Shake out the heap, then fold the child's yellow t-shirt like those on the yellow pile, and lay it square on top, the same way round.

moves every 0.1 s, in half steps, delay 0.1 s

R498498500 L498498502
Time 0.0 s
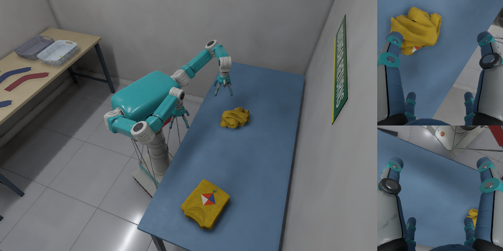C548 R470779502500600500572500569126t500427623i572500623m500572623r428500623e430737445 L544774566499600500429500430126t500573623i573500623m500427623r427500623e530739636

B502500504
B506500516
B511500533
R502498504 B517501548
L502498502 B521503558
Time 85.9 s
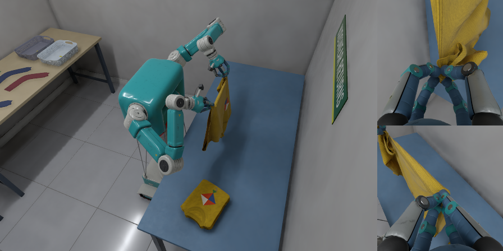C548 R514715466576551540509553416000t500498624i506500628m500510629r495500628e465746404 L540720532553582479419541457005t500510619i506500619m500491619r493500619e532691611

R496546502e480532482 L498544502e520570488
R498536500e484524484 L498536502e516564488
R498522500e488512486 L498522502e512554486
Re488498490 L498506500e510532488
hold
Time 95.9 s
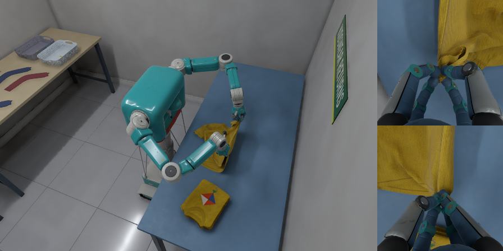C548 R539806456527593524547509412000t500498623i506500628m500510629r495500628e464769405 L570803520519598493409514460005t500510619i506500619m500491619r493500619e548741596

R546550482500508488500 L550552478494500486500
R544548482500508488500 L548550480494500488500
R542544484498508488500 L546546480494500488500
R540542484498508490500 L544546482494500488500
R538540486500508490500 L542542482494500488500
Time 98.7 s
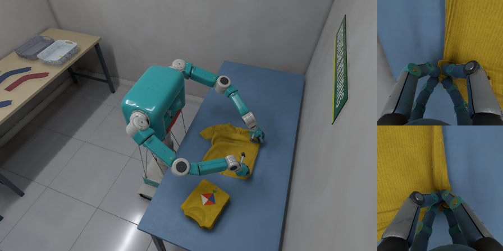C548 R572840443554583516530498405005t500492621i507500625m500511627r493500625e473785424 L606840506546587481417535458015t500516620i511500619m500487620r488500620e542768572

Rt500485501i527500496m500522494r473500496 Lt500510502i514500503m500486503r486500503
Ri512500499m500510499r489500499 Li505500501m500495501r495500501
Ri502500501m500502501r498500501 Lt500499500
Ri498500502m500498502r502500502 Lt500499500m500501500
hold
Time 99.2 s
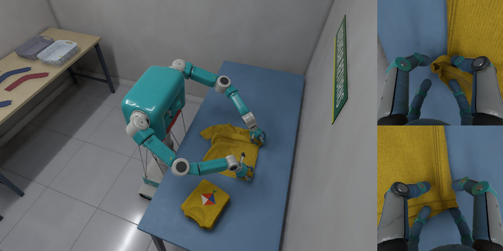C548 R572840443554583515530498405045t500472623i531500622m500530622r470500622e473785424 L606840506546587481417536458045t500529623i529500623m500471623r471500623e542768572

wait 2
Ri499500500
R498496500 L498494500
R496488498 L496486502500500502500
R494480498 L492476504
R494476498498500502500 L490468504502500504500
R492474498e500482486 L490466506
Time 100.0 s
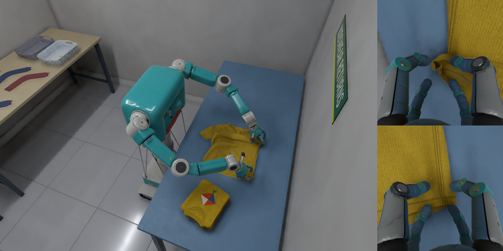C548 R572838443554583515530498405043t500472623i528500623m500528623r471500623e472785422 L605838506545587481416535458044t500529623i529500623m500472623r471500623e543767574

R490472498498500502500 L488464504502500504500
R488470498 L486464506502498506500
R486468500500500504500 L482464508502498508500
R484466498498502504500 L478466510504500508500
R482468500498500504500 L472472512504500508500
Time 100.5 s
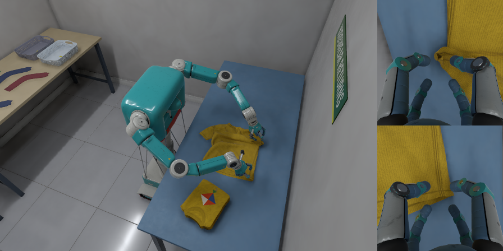C548 R569831442552584514530497405043t500472623i528500623m500528623r471500623e472781418 L602829507541590483415531458044t500529623i529500623m500472623r471500623e545761577

R478472500498500506500 L464476512504500508500
R474474502496500510500 L454478514504500510500
R468474508494498514500 L446478518504500510500
R460474516494496516500 L436478522504500512500
R452474522494496516500 L426480524506500514500
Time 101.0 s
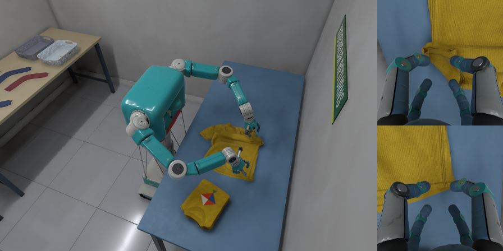C548 R563824442545589511531496405043t500472623i528500623m500528623r471500623e470777415 L591823511533593487412525459044t500529623i529500623m500472623r471500623e547756584

R444476526494496518500 L416480526506500514500
R438480530494496520500 L408482526506500514500
R434482534494496520500 L404484528506500514500
R434484536494496520500e498484492 L404488526506500514500
R436488536494496518500 L406492524506500514500
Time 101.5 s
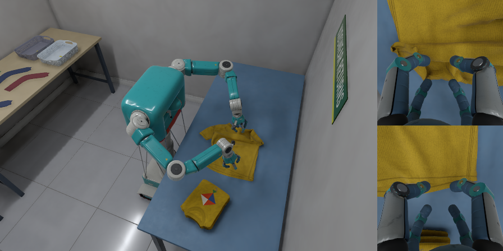C548 R547819449529595507535496406043t500472623i528500623m500528623r471500623e469774411 L568819517521597491410516460044t500529623i529500623m500472623r471500623e548751593

R438492534494496518500 L410496524506500514500
R440500530496498516500 L414502524506500512500
R444504526496498512500 L418506520504500508500
R448510524498498510500 L422510518502500508500
R452514524498500508500 L426514518502500508500
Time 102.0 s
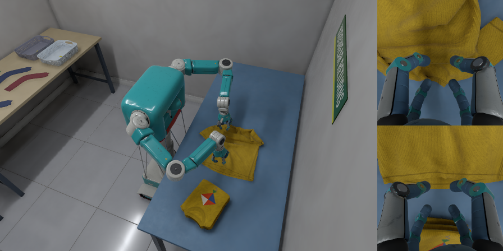C548 R531819458515599503538497408043t500472623i528500623m500528623r471500623e468773410 L544819523511599496409508460044t500529623i529500623m500472623r471500623e548751596

R454518524498500508500 L430520516504500506500
R456520522500500508500 L434522514504500504500
R460522520500500506500 L440522512502500506500e498518488
R464522518498500506500 L446522510e498516488
R468522516498500506500 L452520508500500504500
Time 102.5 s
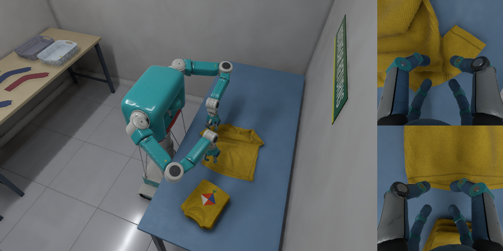C548 R518825464507600501539498408043t500472623i528500623m500528623r471500623e466778411 L524825527505600498408504461044t500529623i529500623m500472623r471500623e547756594

R472520514500500506500 L456520508502500504500
R474518512 L462518508502500504500
R478516512500498504500 L466516508502500504500
R482516510 L470516506
R482514508498500502500 L474514504500500502500
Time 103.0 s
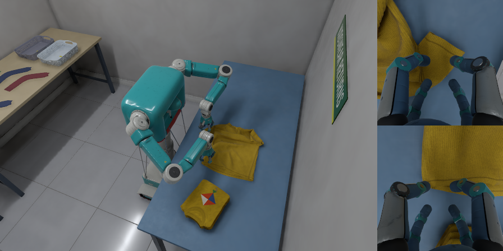C548 R511830467503600501539499408043t500472623i528500623m500528623r471500623e464781411 L514831529502600499408501461044t500529623i529500623m500472623r471500623e547761592

R482512508498500502500 L474512504
R486510508500500502500 L478510504500500502500
R492506504500500502500 L486504502
hold
hold
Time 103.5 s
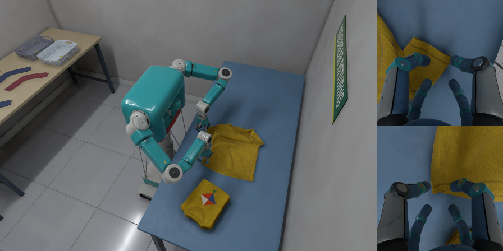C548 R508834469501600500539500408043t500472623i528500623m500528623r471500623e463784412 L508834530500600500408500461044t500529623i529500623m500472623r471500623e546765590

L500498502
hold
R498502500 L498504500
R498508500 L498508500
R496516500e498502498 L498516502
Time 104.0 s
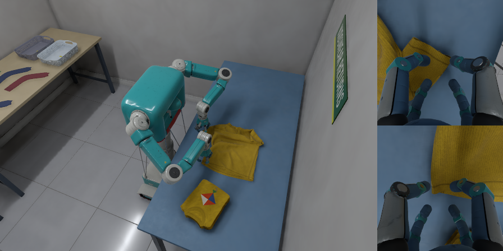C548 R508835469501600500539499408043t500472623i528500623m500528623r471500623e463784412 L508835530500600500408500461044t500529623i529500623m500472623r471500623e546765590

R494522500 L498524502
R494526498 L498526502
R494526500 L498524500
R494520500 L498520500502500500500
R496512500 L498512500
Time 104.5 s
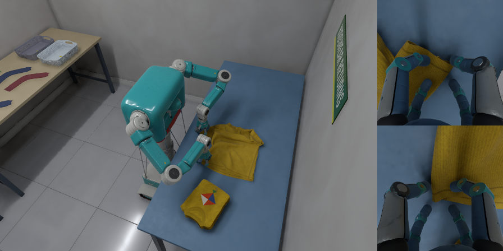C548 R507842468500600500539500408043t500472623i528500623m500528623r471500623e462786412 L508842530500600500408500461044t500529623i529500623m500472623r471500623e545769590

L498504500
hold
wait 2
R498500500 L500498502
R498502500 L500500502
R498504500 L498502500
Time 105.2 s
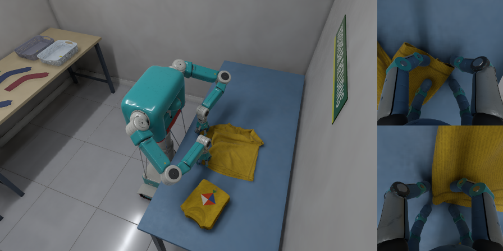C548 R506843468501600500539500408043t500472623i528500623m500528623r471500623e461787412 L508843530500600501408500461044t500529623i529500623m500472623r471500623e544770590

Rt500503500i497500500m500497500r503500500 L498504500t500497500i497500500m500503500r503500500
R500500500t500506498i491500498m500492498r509500498 Lt500494498i491500497m500509497r508500497
R498500500500500502500t500502500i498500500m500498500r502500500 L498502500t500498500i498500500m500502500r503500500
R498500502t500506498i492500497m500492497r508500497 L498502500t500494498i492500497m500509497r508500497
R498500500t500510497i487500495m500487495r513500495 L498504500t500501501i502500501m500498501r498500501
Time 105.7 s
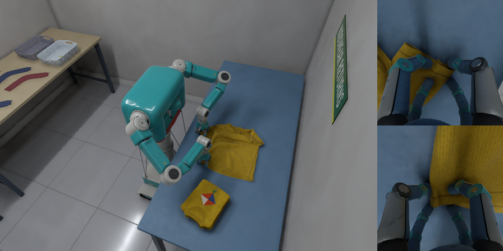C548 R506844468500600500539500408035t500476622i524500622m500524622r476500622e461787412 L508844530500600501408500461035t500524622i524500622m500477622r476500622e544771590

R498502500t500509497i488500496m500488496r512500496 Lt500502501m500497501
Rt500504499i495500499m500495499r505500499 L498502502r496500502
R500500502t500500501i501500502m500501502r499500502 L500502502m500495502
R500502502t500498502i503500503m500504503r496500503 L500502502m500495502
R500502500t500498502i504500503 Li502500501m500494502
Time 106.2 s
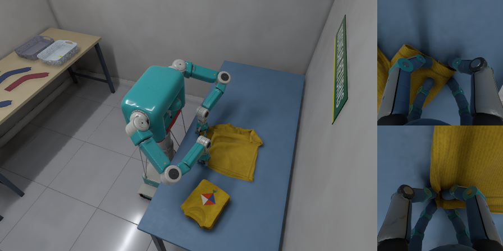C548 R506845468500600500539500408017t500484620i514500619m500514620r486500620e461788413 L508845530500600500408500461035t500526623i525500623m500478622r474500623e544772590

R498504500m500503502r497500502 Lm500493502
L500504500
R498504500i505500502m500502501 Lt500497500i498500500m500498502r503500500
Rt500497502i506500503m500503502r496500502 L500502502t500494498i493500498m500505499r508500497
R498502500t500495502i508500503m500505502r494500502 Lt500498500i498500500m500500501r502500500
Rt500493502i509500503m500506502r493500502 Lt500494498i492500497m500507498r508500497
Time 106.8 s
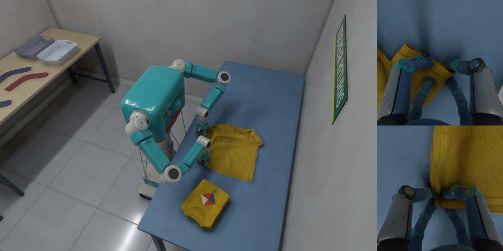C548 R506844468500600500539500408021t500483622i515500620m500517622r483500622e461788413 L508845530501600501408501461030t500522622i521500622m500479622r479500622e544772590

Rm500506502 Lt500501501i502500501m500498502r498500501
Rt500494501i508500503m500506501r494500501 Lt500502501
Rt500498501i505500502m500503501r497500501 L500502500t500501501i501500502m500498503r499500502
R498502500t500505499i496500499m500493498r507500498 Lt500493497i492500497m500506498r509500497
Rt500513495i485500494m500481492r519500492 Lt500485493i481500491m500517492r521500490
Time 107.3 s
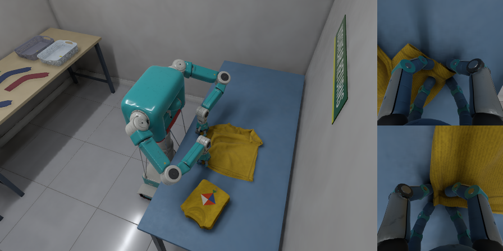C548 R506844468500600500539500408030t500478623i519500621m500521622r479500622e461787413 L508845530500600501408501461027t500521623i520500623m500481622r479500623e544772590

Rt500520490i475500486m500472484r528500484 Lt500501500i501500500m500498501r499500500
Rt500515492i481500489m500480488r520500488 Lt500500501i498500500m500502501r502500500
R498500500t500505498i491500496m500490495r508500496 Lt500496499i493500498m500507498r506500498
Rt500502500i496500499m500495498r503500499 Lt500495498i493500497m500505498r507500497
R500502500t500499501i499500501m500498500r500500501 L500502500t500498500i497500500m500501500r503500500
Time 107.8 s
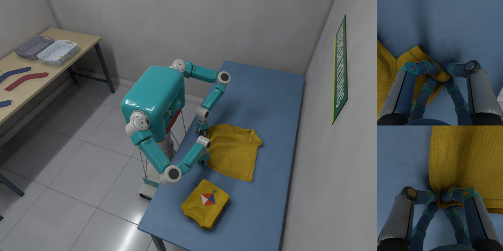C548 R506845468500600500539500408007t500489620i510500618m500510619r491500618e461788413 L508846530500600501408500461010t500513620i512500620m500489619r490500619e544772590

Rt500498502i501500502m500500502r498500502 Lt500501501i500500501m500499501r499500501
Rt500498502i502500502m500502502r497500502 Lt500502501i501500501m500498502r498500502
Lt500501501i502500501m500497502r497500501
Ri503500502r498500501 Lt500501501i502500501m500497502r497500501
Rt500499501i501500502m500499500r501500500 Lt500500502i503500503m500496504r497500503
R500502500t500505498i493500498m500491496r509500496 Lt500494498i492500497m500506498r509500497
Rt500511494i485500492m500483490r518500490 Lt500485492i480500488m500518490r522500487
R498502500t500512493i484500490m500482488r518500489 Lt500482488i475500483m500523485r526500482
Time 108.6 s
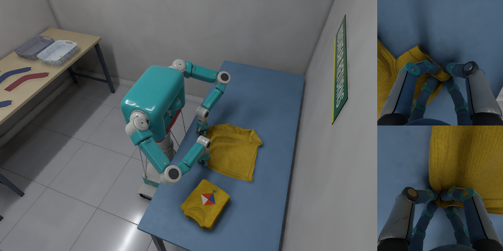C548 R506845468500600500539500408008t500488621i510500619m500510620r490500620e461788413 L508846530500600501408500461011t500514622i512500621m500489620r488500622e544772590

Rt500514492i481500488m500480486r519500487 Lt500484490i476500483m500523485
Rt500521484i471500476m500470474r529500475 Lt500481486i471500477m500527479r528500477
R498502500t500522483i470500474m500469472r530500473 Lt500480486i470500476m500528478r529500476
Ri470500475
R498502500 L498502502
Rt500522483i470500474m500468472r530500473
Rm500468471r530500472 Lt500479484i469500473m500530475r530500473
Lt500477482i467500471m500531473r532500471
R498504500 Li467500470m500532472r532500470
hold
R498502500
hold
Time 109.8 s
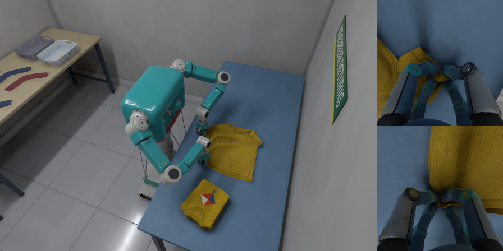C548 R506845468500600500539500408005t500490620i509500619m500509620r492500619e461788413 L508846530500600501408500461006t500510620i510500620m500491619r492500620e544772590

L498502500
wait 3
R498500500 L500496502
R498496500 L502488504
R498494500 L504482506
R498490500i469500473 L504478506
R498488500 L504476506
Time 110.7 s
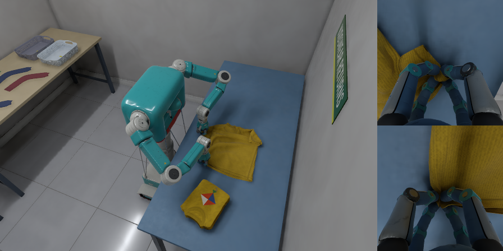C548 R506844468500600500539500408005t500491620i509500619m500509620r492500619e461787413 L509843531500600501408500461005t500510620i510500620m500491619r492500620e545770591

R500486500 L506474504
R500486500 L508472504
R500484500 L508470506
R498482500 L508466506
R498478500 L508462506
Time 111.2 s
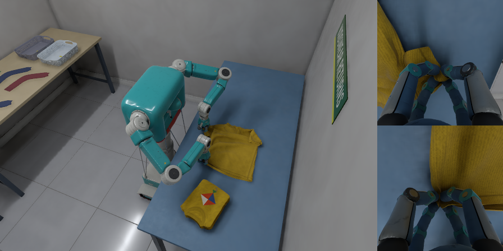C548 R506841468500600500539500408004t500491620i509500619m500509620r492500619e462786412 L511836532500600500408500461005t500510620i510500620m500491619r492500620e546765593

R498476500 L510460508
R500474500 L512456508
R500470500 L516450508
R500466500 L516448508
R500462502 L518444508
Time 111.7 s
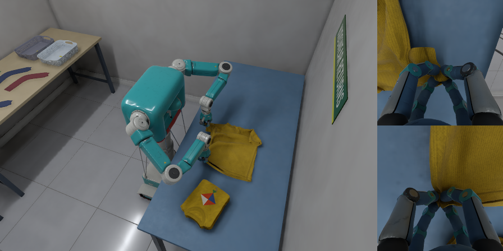C548 R506834468500600500539500408004t500491620i509500619m500509620r492500619e463784411 L515825534500600500408500461005t500510620i510500620m500491619r492500620e547758597

R500458502 L520440510500502500500
R502454500500500498500 L522434510498502498500
R502448498502500496500 L524430508498500496500
R506440496502502494500 L530426508498500494500
R508434496 L534422506498500494500
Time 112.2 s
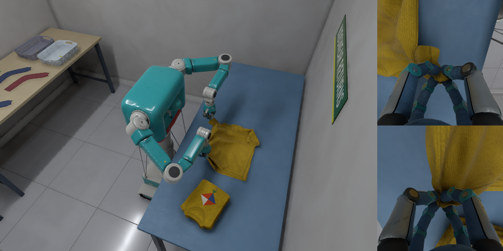C548 R508821468503600501539500408004t500491620i509500619m500509620r492500619e465777410 L522806537502600499408502461005t500510620i510500620m500491619r492500620e547743604

R512428496500500496500e516450492 L538418504498500494500
R514422494500500494500e516428486 L542414502498500494500
R516416492500500494500e516430490 L544412500498500492500
R518414494500500494500e514440496 L544412500498500492500
R520412492500500494500e510426494 L544410500498500494500
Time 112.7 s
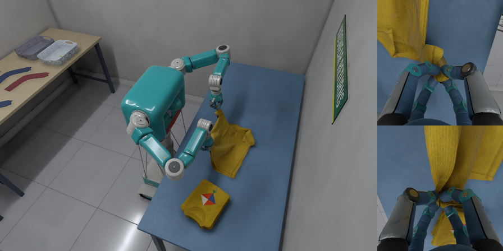C548 R511802466507600501539498408004t500491620i509500619m500509620r492500619e468764407 L533785537508600497408506461005t500510620i510500620m500491619r492500620e545733609

R520410492500500494500e510424498 L544408498498500492500
R520412492500500492500 L540410496496500490500
R520414490500498490500e500440500 L538410494496500488500e486456502
R520414490498498486500e494428498 L536412494494500484500e490468500
R520416490496500482500e494438500 L534414494492500482500e486462500
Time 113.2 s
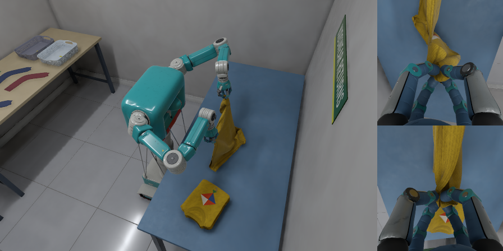C548 R518779464515599501539495408004t500491620i509500619m500509620r492500619e470746407 L545761536516598493409512461005t500510620i510500620m500491619r492500620e542721611

R522418490496500482500e496454502 L532418494494500482500e486462498
R524420490498498484500e498458506 L530418492494500482500
R524424490498498484500e498464506 L530422492494500484500
R524428490498500484500 L530426492494500484500
R524430490496500486500 L526430492494500486500
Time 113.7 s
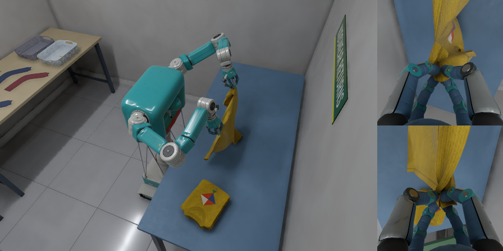C548 R524758461530595499539486409004t500491620i509500619m500509620r492500619e469733407 L554739534531594487412524460005t500509620i509500620m500491619r492500620e538712610

R524432490496500486500 L524434492494500486500
R522438492498500486500 L522438492494500486500
R520442492498498488500 L520442492494500488500
R518444492498498490500 L518446492496500488500
R518450492498500490500 L516450494496500490500
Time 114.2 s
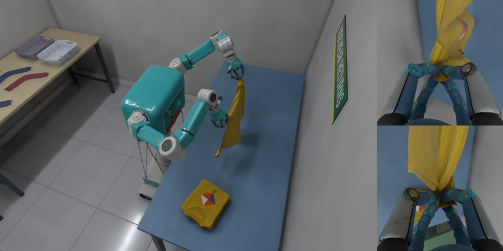C548 R531741458541591497538480410004t500491620i509500619m500509620r492500619e469725410 L561723531542589482415532458005t500509620i509500620m500491619r492500620e536706607

R516454494498500490500 L516454494496500490500
R514458494498500492500 L514460494496500492500
R514460494498500492500 L512462494496498492500
R514464494498500492500 L510464496498500492500
R512466496500500492500 L510468496498500494500
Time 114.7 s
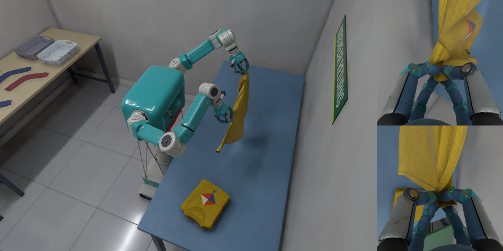C548 R536730456548588496536476410004t500491620i509500619m500509620r492500619e469720412 L566712529549585480418537457005t500509620i509500620m500491619r492500620e534703603

R510470496500498494500 L508470496498500494500
R508472496498498496500 L508472496498500494500
R508472496498500496500 L506474496498500494500
R504482498 L502482498
R500492500500500498500
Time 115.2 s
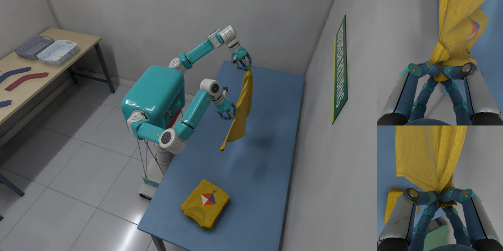C548 R539723455552586495535474410004t500491620i509500619m500509620r492500619e470716415 L569705528553582479420540456005t500509620i509500620m500491619r492500620e533700600

hold
hold
hold
hold
hold
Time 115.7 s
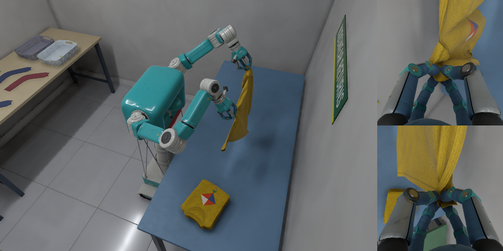C548 R539722455552585495535474410004t500491620i509500619m500509620r492500619e470716415 L569705528553582479420540456005t500509620i509500620m500491619r492500620e533700600

hold
hold
hold
hold
hold
